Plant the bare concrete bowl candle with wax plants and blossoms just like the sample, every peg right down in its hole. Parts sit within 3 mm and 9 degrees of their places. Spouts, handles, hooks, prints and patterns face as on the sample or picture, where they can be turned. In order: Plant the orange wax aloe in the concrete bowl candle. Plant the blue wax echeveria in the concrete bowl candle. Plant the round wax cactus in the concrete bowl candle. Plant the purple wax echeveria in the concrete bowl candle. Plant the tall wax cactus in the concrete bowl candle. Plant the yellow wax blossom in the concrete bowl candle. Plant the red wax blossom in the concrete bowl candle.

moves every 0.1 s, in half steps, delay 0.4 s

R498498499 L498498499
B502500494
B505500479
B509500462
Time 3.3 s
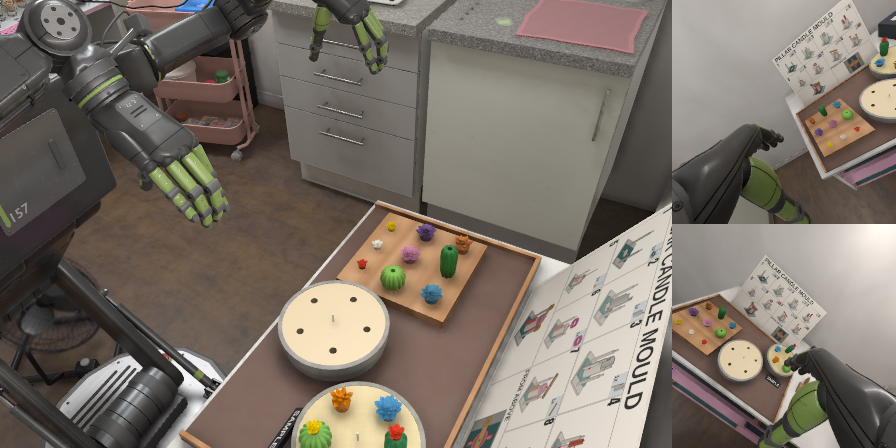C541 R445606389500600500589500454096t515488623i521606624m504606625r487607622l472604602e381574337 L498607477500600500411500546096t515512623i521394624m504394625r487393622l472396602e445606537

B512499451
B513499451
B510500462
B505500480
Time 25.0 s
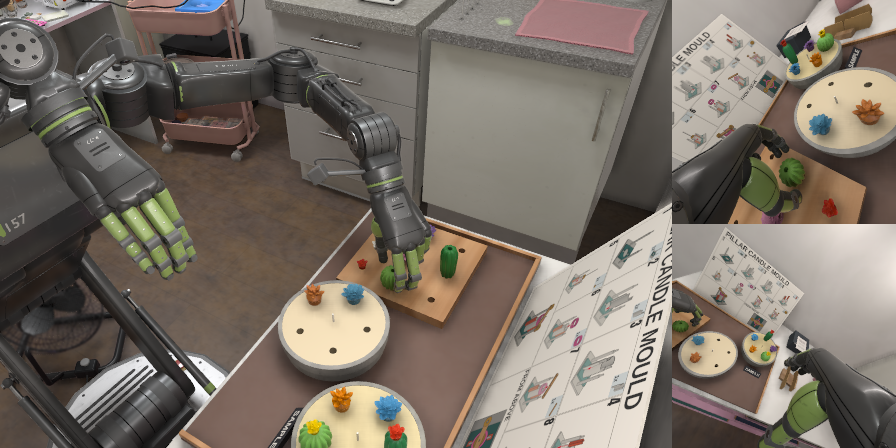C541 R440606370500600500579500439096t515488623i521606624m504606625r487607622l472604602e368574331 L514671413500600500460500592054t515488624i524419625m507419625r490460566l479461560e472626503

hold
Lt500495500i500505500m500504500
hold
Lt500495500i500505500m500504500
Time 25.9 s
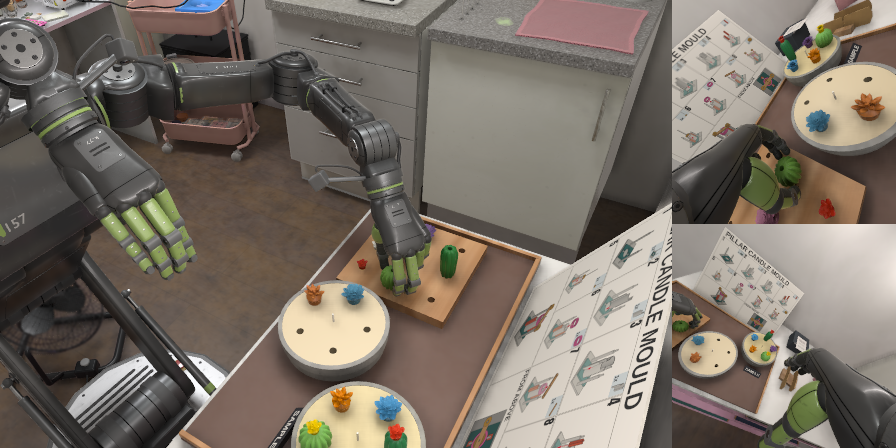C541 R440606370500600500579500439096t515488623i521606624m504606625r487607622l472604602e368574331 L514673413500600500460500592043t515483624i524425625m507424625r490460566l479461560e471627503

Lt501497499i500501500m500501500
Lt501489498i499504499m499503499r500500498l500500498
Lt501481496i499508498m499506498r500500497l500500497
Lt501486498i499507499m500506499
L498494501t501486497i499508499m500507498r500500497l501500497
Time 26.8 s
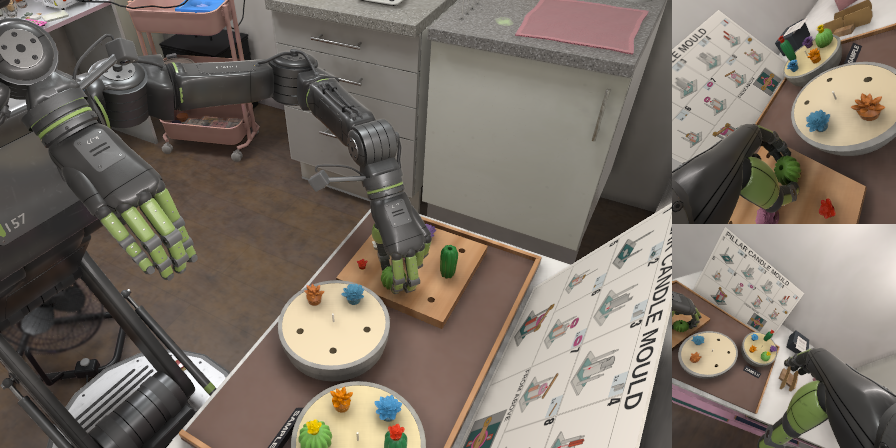C541 R440606370500600500579500439096t515488623i521606624m504606625r487607622l472604602e368574331 L514673413500600500460500592036t515478624i524428625m506428625r490460563l479461557e471627503

L487446491t501484497i499508498m500508498r500499497l500500498
L469438478i499509498l500499498
L446440460
L429450448t501483496r499499499l500499499
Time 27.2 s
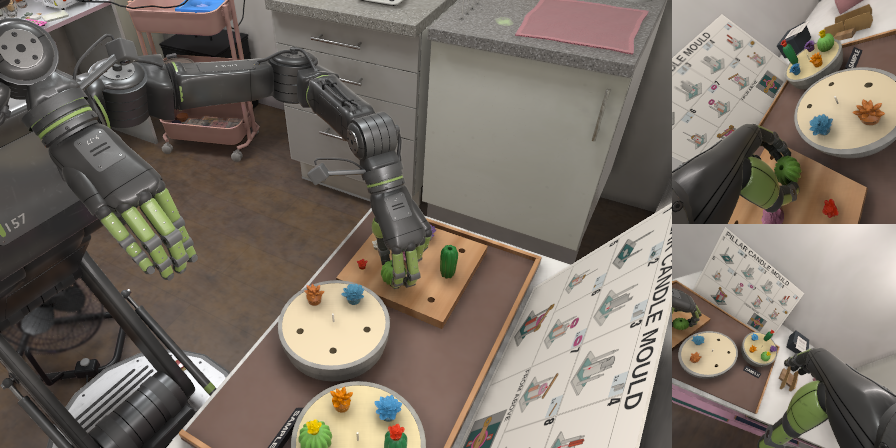C541 R440606370500600500579500439096t515488623i521606624m504606625r487607622l472604602e368574331 L514668413500600500460500592035t515478624i523429626m506428625r491460560l479460554e472625503

L421464441t501482496r499499499l500499499e512488462
L417478439t501480495i499510498m500509497e513488455
L417490437r500499499l500499499e513492451
L418500440
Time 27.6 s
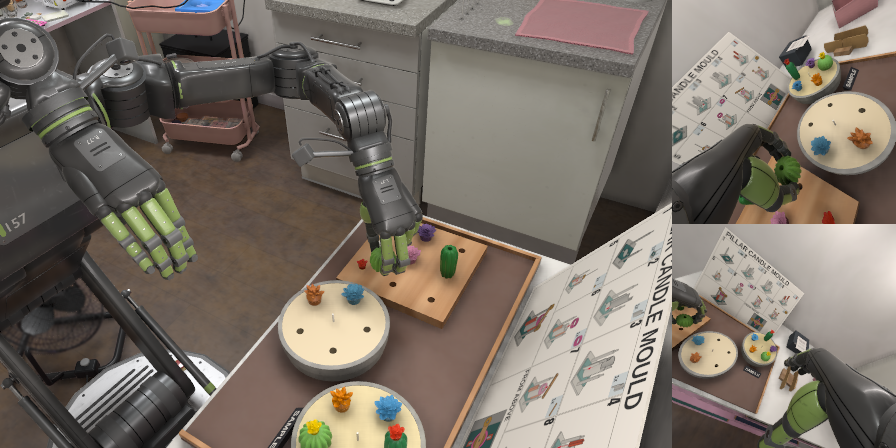C541 R440606370500600500579500439096t515488623i521606624m504606625r487607622l472604602e368574330 L506656407500600500460500592035t515479624i523429625m506428625r491459557l479460552e474622499

L423506445r500499499
L437512456
L458516470501502502500
L477510485
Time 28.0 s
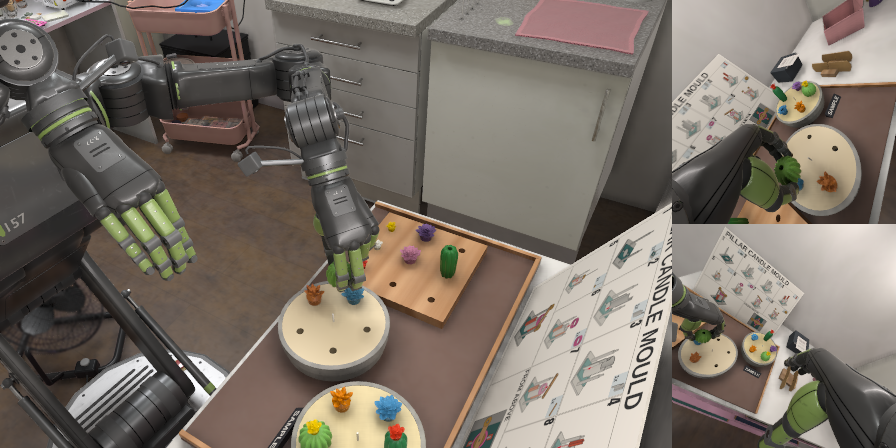C541 R440606370500600500579500439096t515488623i521606624m504606625r487607622l472604602e368574331 L488652393500600500460500592035t514478624i524429625m506428625r490458556l478458551e476620488

L491504496
hold
hold
hold
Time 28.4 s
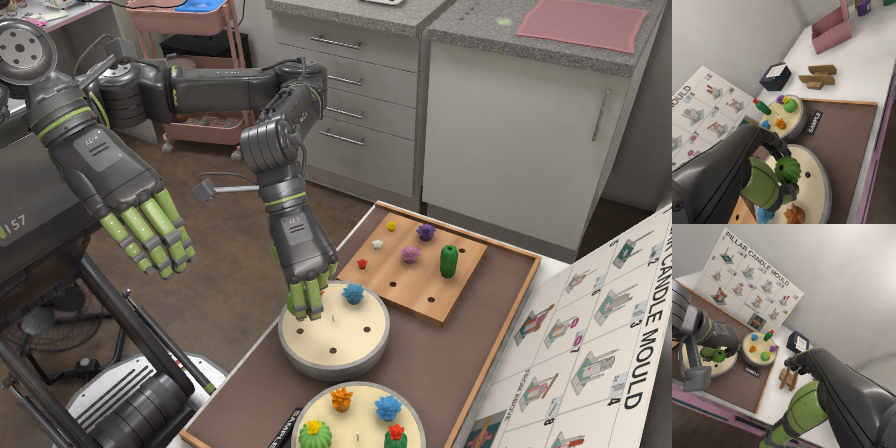C541 R440606370500600500579500439096t515488623i521606624m504606625r487607622l472604602e368574331 L477655384500600500461500592035t514478624i524429625m506428625r490457556l478458551e477622481

L497512499
L499528498
L499530498
L498520501
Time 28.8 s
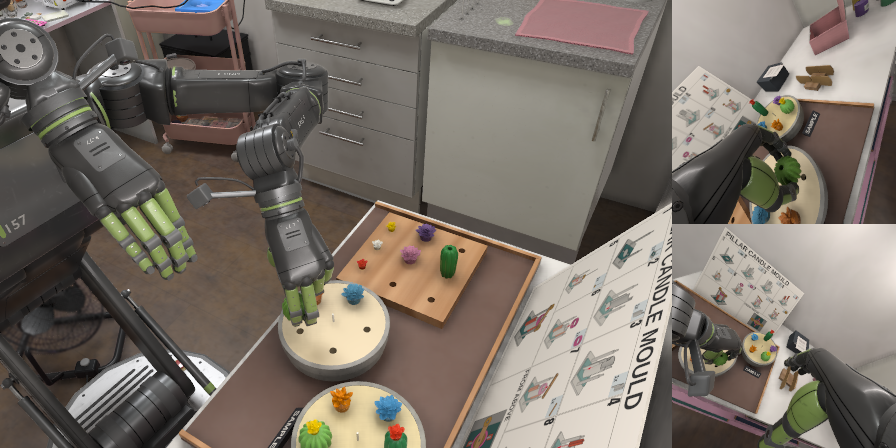C541 R440606370500600500579500439096t515488623i521606624m504606625r487607622l472604602e368574331 L477656384500600500461500592035t514478624i524429625m506428625r490457556l478458551e477622481

L496514502
L497512499
L497512499
L497514499
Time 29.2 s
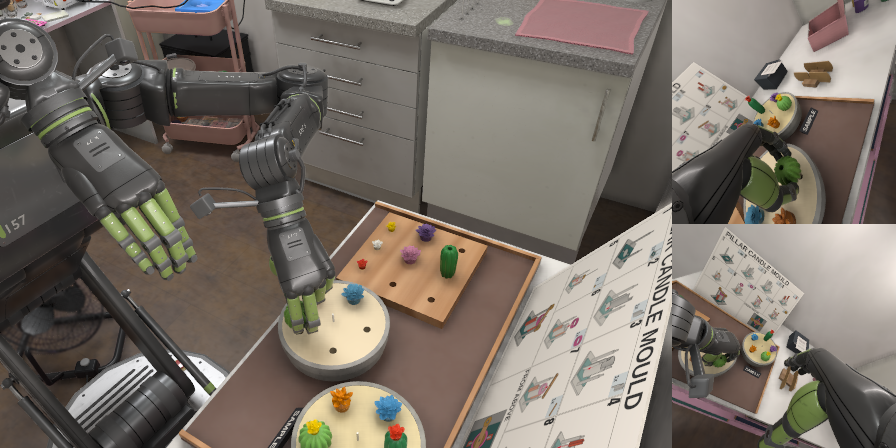C541 R440606370500600500579500439096t515488623i521606624m504606625r487607622l472604602e368574331 L477661384500600500461500592035t514478624i524429625m506428625r490457556l478458551e477625482

L497520499
L499522498
hold
hold
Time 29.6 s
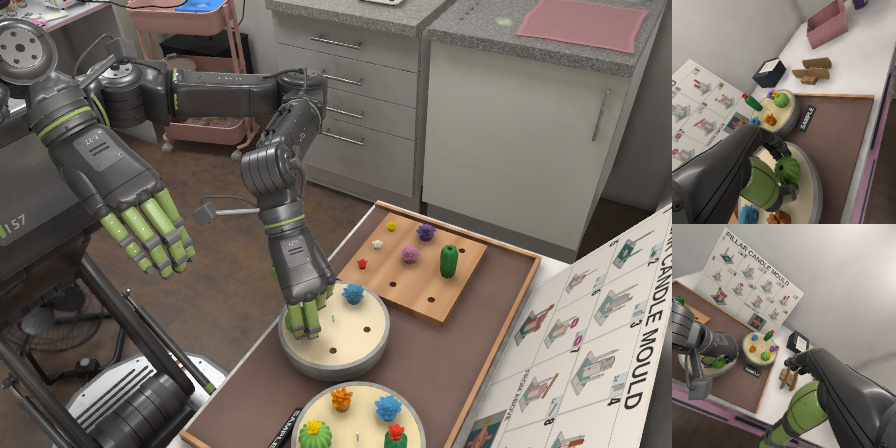C541 R440606370500600499579500439096t515488623i521606624m504606625r487607622l472604602e368574331 L477664384500600500461500592035t514479624i524429625m507428625r490457556l478458551e477626482

L498504501t501485497i499506499m500506499
L498500501t500495499i500502499m500502499
L500496500t500501500i500499500m500499500
L498492501t500503500i500497500m500497500
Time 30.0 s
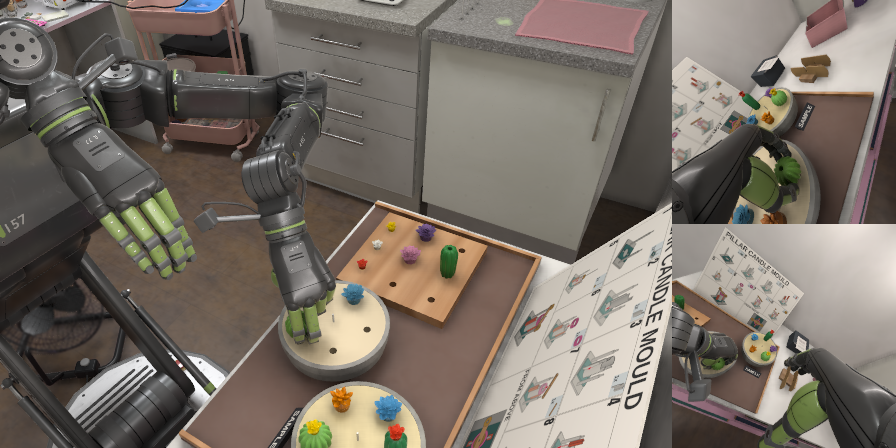C541 R440606370500600500579500439096t515488623i521606624m504606625r487607622l472604602e368574331 L477666384500600500461500592035t514479624i524430625m506429624r490457556l478458551e476627482

L498478501t500504500i500495500m500495500
L502464504499502498500t500507500i500490500m500492500r500500503l500502504
L517458520t501505500i500493500r500501503l500501503
L536462540500504500500r500502507l501502506e497478542
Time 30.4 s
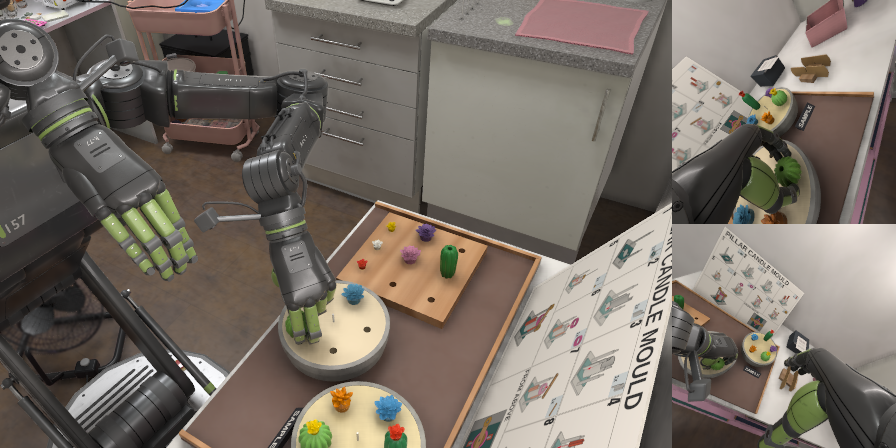C541 R440606370500600500579500439096t515488623i521606624m504606625r487607622l472604602e368574331 L477666384500600500461500592039t514482624i524428625m507427625r490457556l478458551e477627482

L555474560500506500500i500499500m500499501r500501503l500500503e492480555
L566488572500506500500r500500502l500500503e487490567
L570498577500504500500r500500502l500500502e483500564
L572500576500504500500t500499500e482498558
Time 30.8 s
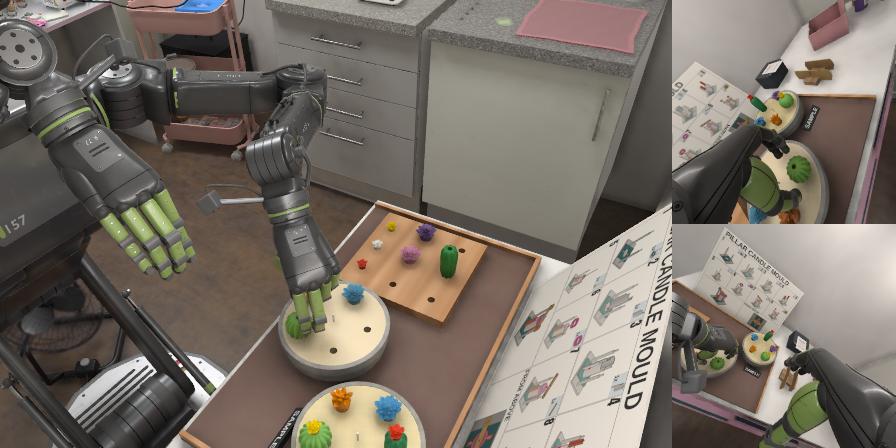C541 R440606370500600500579500439096t515488623i521606624m504606625r487607622l472604602e368574331 L483657390500600500463500593053t515487624i524420625m507419625r490459561l478460556e476623486

L570506577500506500500r500500502e481500552
L569508575500506500500r500500502l501500501e482500545
L571512574500504500500r500500502e483502538
L571514574499504498500e486504530
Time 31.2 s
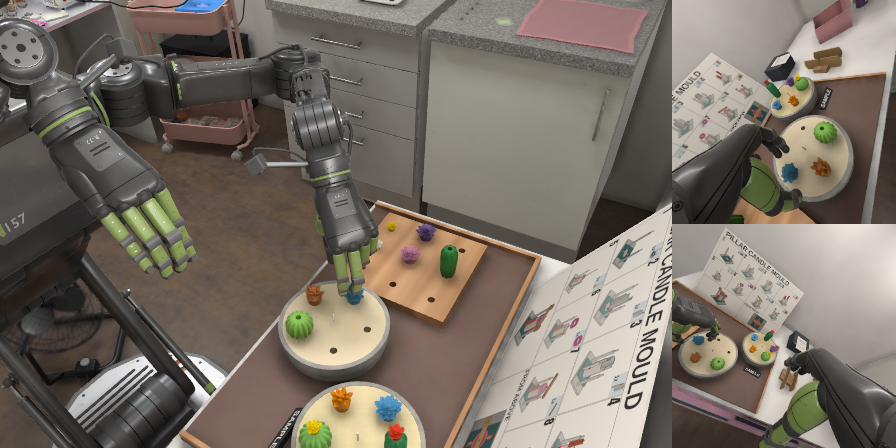C541 R440606370500600500579500439096t515488623i521606624m504606625r487607622l472604602e368574331 L497657405500600500466500594053t515487624i524420625m507419626r490459563l478460558e473622501

L569516575501506497500r500501501l500501501e490502521
L569518575502506499500e493504513
L565522570502506499500e495504507
L558522562
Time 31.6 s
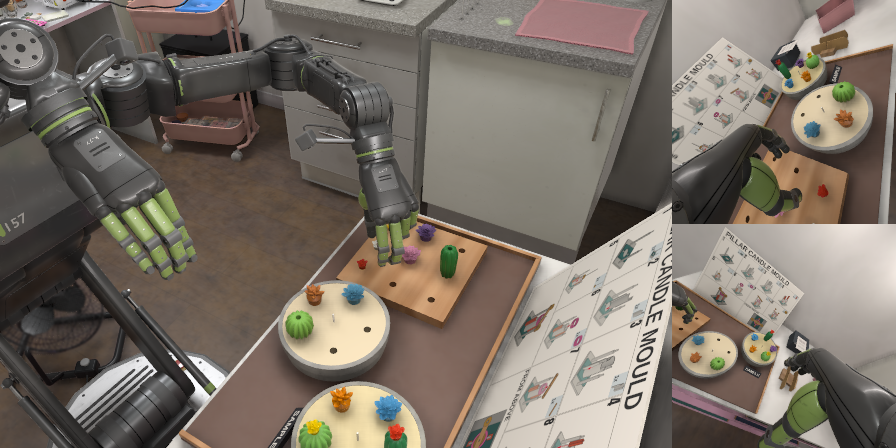C541 R440606370500600500579500439096t515488623i521606624m504606625r487607622l472604602e368574330 L515661424500600499470501596052t515487624i524420625m507419626r490459565l479460559e469622509

L543518545499504498500
L525514528
L508506512502502499500
L499498503
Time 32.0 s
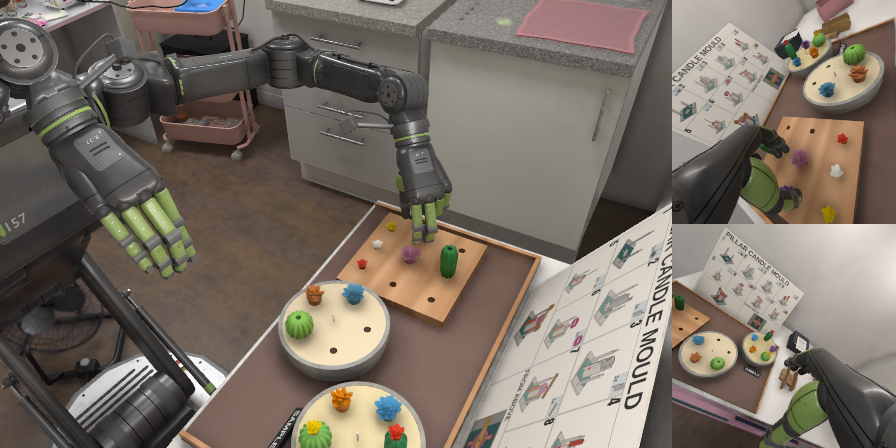C541 R440606370500600500579500439096t515488623i521606624m504606625r487607622l472604602e368574330 L528665437500600500474500596052t515487624i524420625m507419626r490460566l478461560e468623511

hold
hold
L497510499t500499500m500501500
L497522499t500494500i500503500m500504499r500500499l500500499
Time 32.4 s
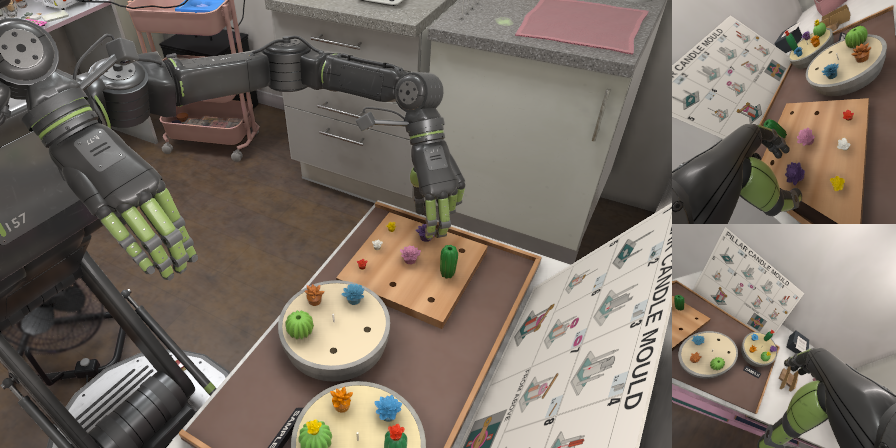C541 R440606370500600500579500439096t515488623i521606624m504606625r487607622l472604602e368574330 L531668441500600500476500597052t515487624i524420625m507419626r490460566l478461560e469624510

L499524498t500499500i500501500m500501500r500499500l501500500
L497520499t500492499i500504500m500504499r500500499l501500499
L496512497t500501500i500501500m499500500r500500501l501500500
L497506499
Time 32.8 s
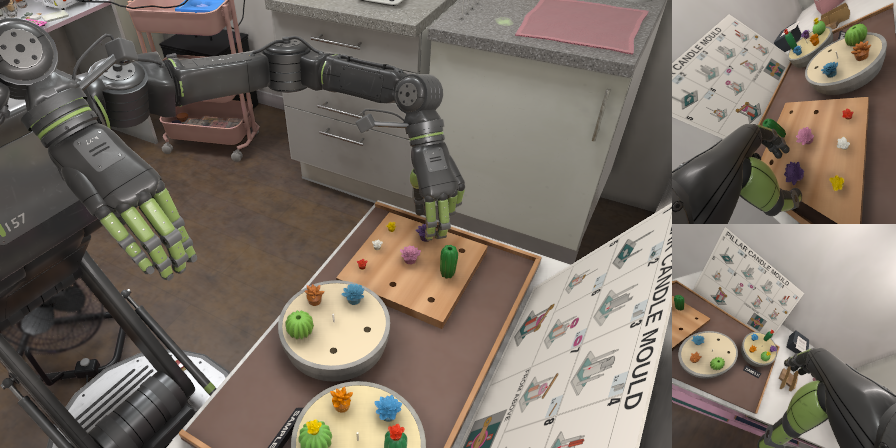C541 R440606370500600500579500439096t515488623i521606624m504606625r487607622l472604602e368574330 L531670441500600500475500597050t515485624i524420625m507421625r490460566l478461560e468625510

Li500499500m500499500
hold
hold
Lt500495500i500505500m500504500
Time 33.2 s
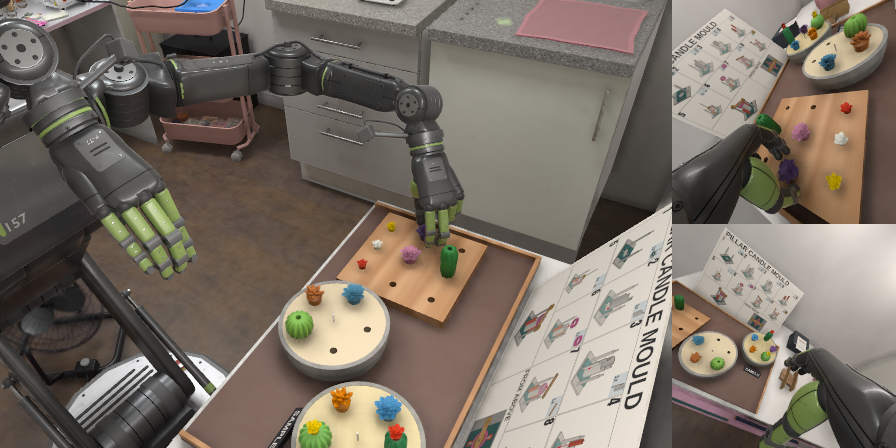C541 R440606370500600500579500439096t515488623i521606624m504606625r487607622l472604602e368574330 L531674441500600500475500597045t515483624i524423625m506422625r490460566l479461559e468626510

hold
Lt500495500i500505500m500504500
Lt500496500i500505500m500504500
Lt500496500i500505500m500504500
Lt500496500i500505500m500504500
Lt500499500i500502500m500504500
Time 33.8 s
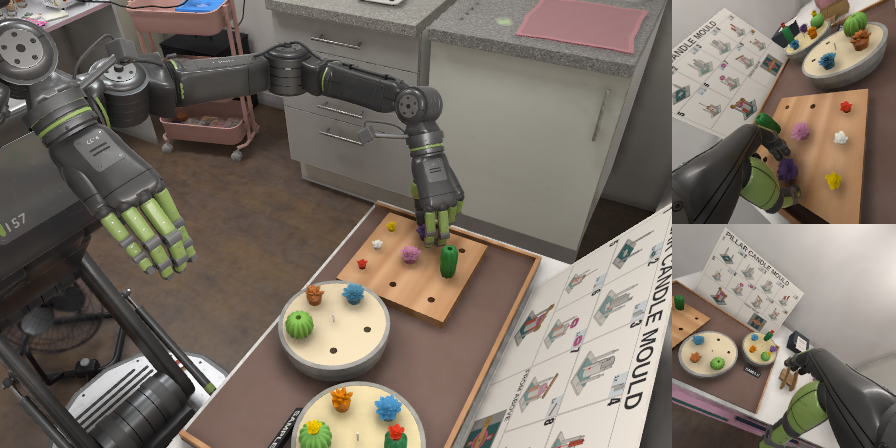C541 R440606370500600500579500439096t515488623i521606624m504606625r487607622l472604602e368574330 L531674441500600500475500597039t515480624i524426625m506426625r490460566l479461559e468626510

Lt500501500i500499500m500504500
Lm500501500
Lt500492498i499504499m500501499r500500499
Lt501486497i499507499m500503499r500500497l500500498
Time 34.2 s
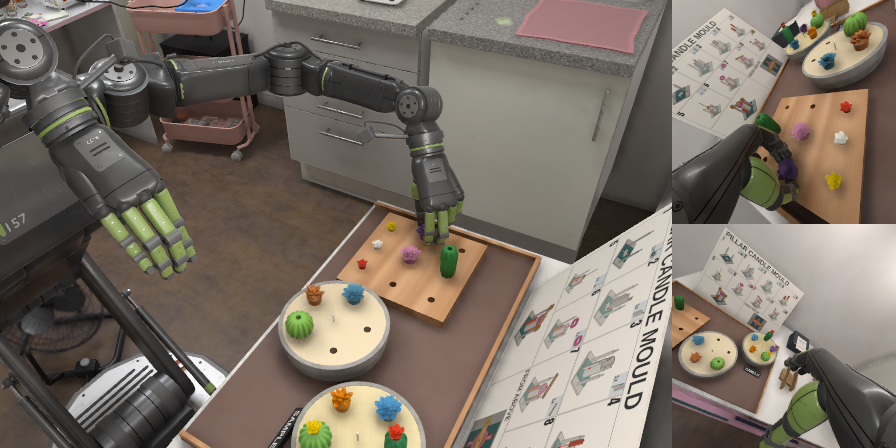C541 R440606370500600500579500439096t515488623i521606624m504606625r487607622l472604602e368574330 L531674441500600500475500597032t515477625i524431626m506430625r490460566l479461559e468626510

Lt500491498i500505499m500502499l500500497
L496492500t501491499i500505499m500504499r500500497
L496486500t501490498i499506498m500505498r500500497l501500497
L497476499t501488498i499507499r500500497
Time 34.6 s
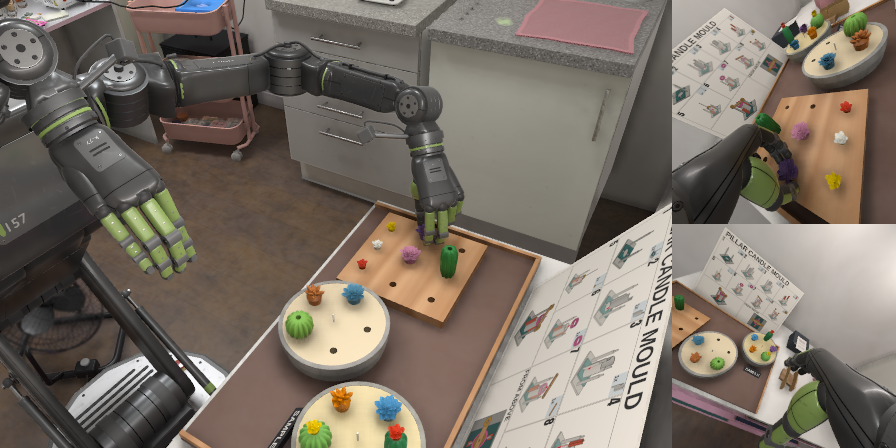C541 R440606370500600500579500439096t515488623i521606624m504606625r487607622l472604602e368574330 L531674441500600500475500597030t515476624i524431625m506431625r490460564l479461558e468626510

L497468499m500505499r500500497l501499498
L492462488t502487498i499507499m500505499r500500497l500500498
L479456472t502487497l500500498
L466452450i499508498m500506498r500499498l500499498
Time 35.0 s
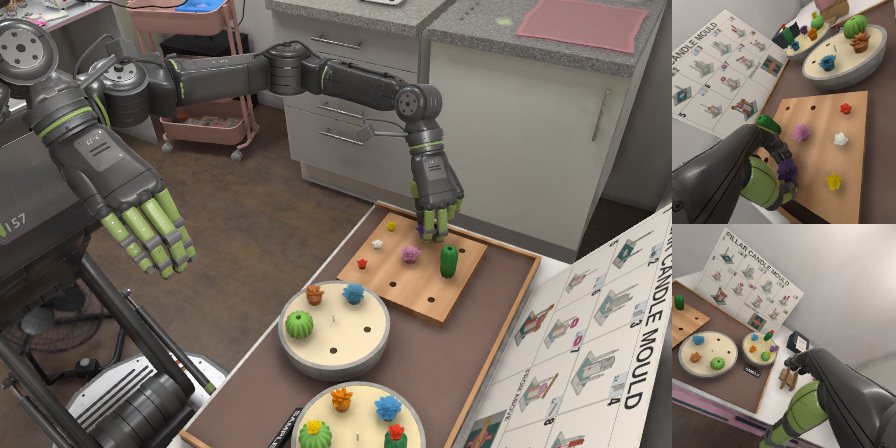C541 R440606370500600500579500439096t515488623i521606624m504606625r487607622l472604602e368574330 L531672441500600500476500597030t515476624i524432625m506432625r490460561l479461555e468625510

L452454428t501486497
L443462414r499499499l500499499e515486472
L440468412r499499499l500499499
L440472412m499507498
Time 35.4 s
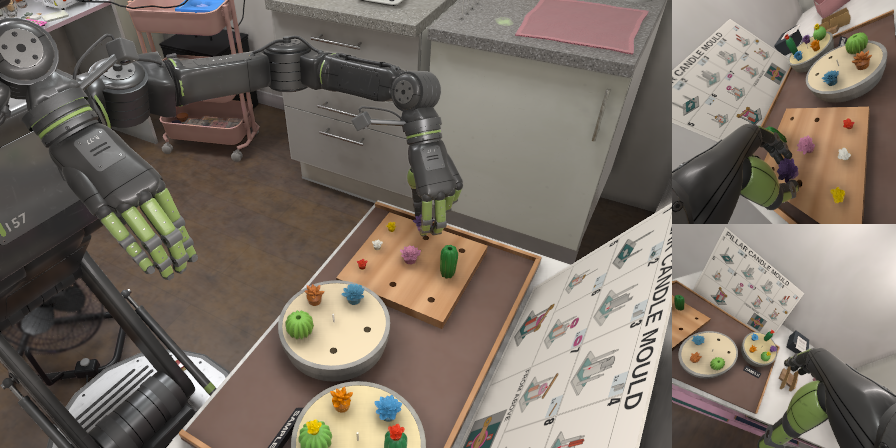C541 R440606370500600499579500439096t515488623i521606624m504606625r487607622l472604602e368574330 L526662433500600500475500597029t515476624i524432626m506432625r491460558l479460552e469623509

L439476410t502485497i498509498r500499499l500499499
L439480410t502485496r500499499
L439482410
L440488407t502484496r500498499
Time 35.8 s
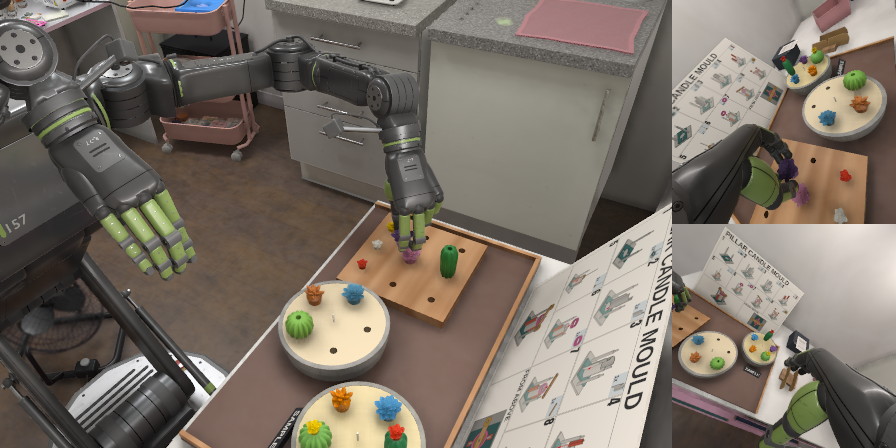C541 R440606370500600500579500439096t515488623i521606624m504606625r487607622l472604602e368574331 L514655413500600500475500597029t515476624i524432626m506432625r490459557l479459551e472621502

L440494407e512494436
L440500412t502483496
L444508416i499510497
L455516433
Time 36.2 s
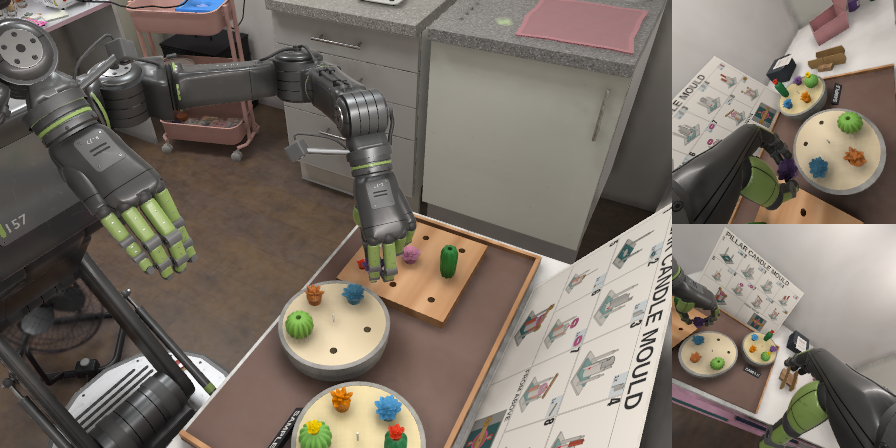C541 R440606370500600500579500439096t515488623i521606624m504606625r487607622l472604602e368574331 L501653393500600500475500597029t515476624i524432626m506432625r490457556l478458551e476621489

L469518457498500501500
L483514479
L493506495
hold
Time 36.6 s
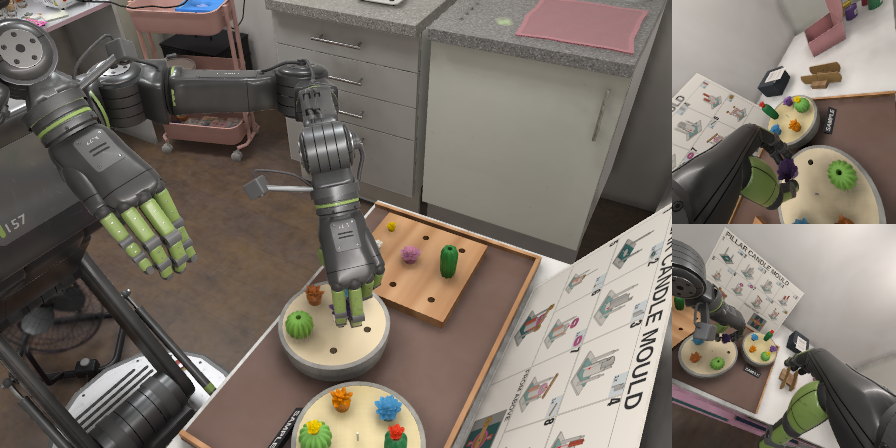C541 R440606370500600500579500439096t515488623i521606624m504606625r487607622l472604602e368574331 L492655378500600500475500597029t515476624i524432625m506432625r490457556l478458551e478621475

hold
hold
L498512501
L496526502
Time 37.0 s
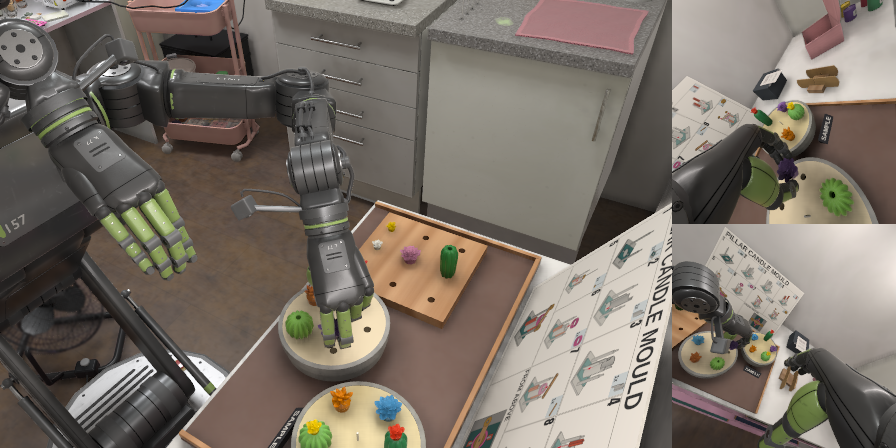C541 R440606370500600500579500439096t515488623i521606624m504606625r487607622l472604602e368574331 L490657375500600500475500597029t515476624i524432625m506432625r490457556l478458551e477622473

L496526502
L498520501
L497514499
L497512499
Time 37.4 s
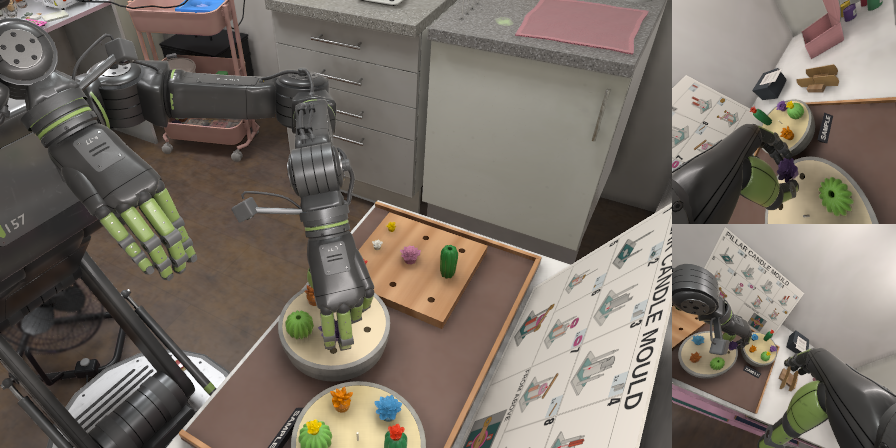C541 R440606370500600500579500439096t515488623i521606624m504606625r487607622l472604602e368574331 L490661375500600500475500597029t515476624i524432625m506432625r490457556l478458551e477624474

L497512499
L497514499
L498522501
L498526501
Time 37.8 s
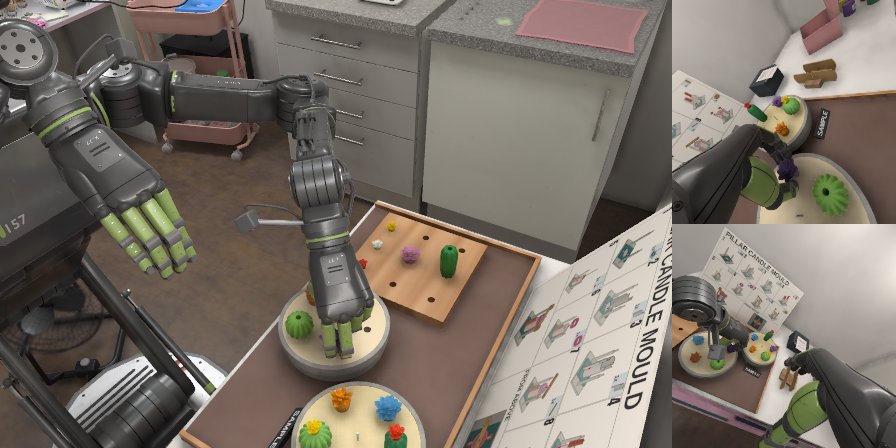C541 R440606370500600500579500439096t515488623i521606624m504606625r487607622l472604602e368574331 L490664375500600499475501597029t515476624i524432625m506432625r490457556l478458551e477625474

hold
hold
L498518501
hold
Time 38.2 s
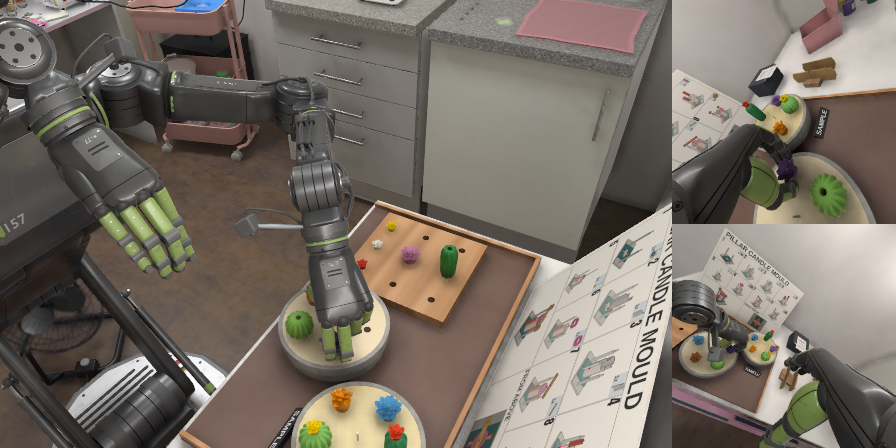C541 R439606370500600499579500439096t515488623i521606624m504606625r487607622l472604602e369574331 L490666375500600499475502597028t515476624i524433625m506433624r490457556l478458551e477627474

hold
L498522501
L498526501
L498528501t501482495i499508498m501505498
L498526501
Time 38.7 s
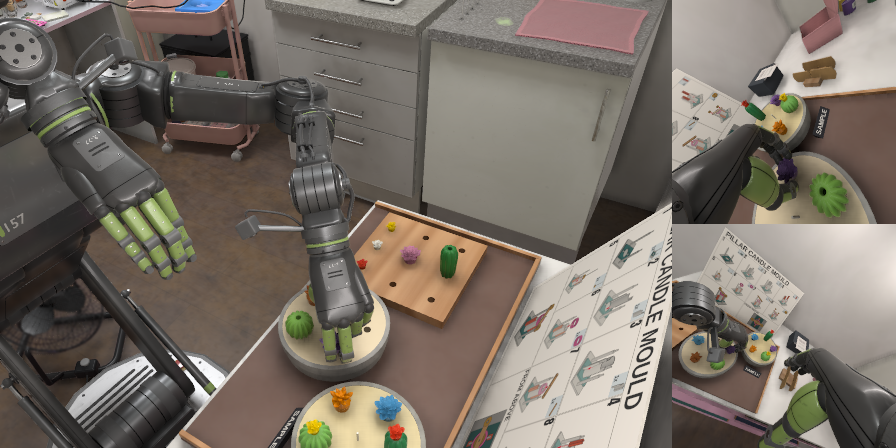C541 R439606370500600500579500439096t515488623i521606624m504606625r487607622l472604602e369574331 L490666375500600499475501597028t515476624i524433625m506433624r490457556l478458551e477627474

hold
hold
L496512502t501486497i499506499m500504499
L496502502t500495500i500502500m500502500
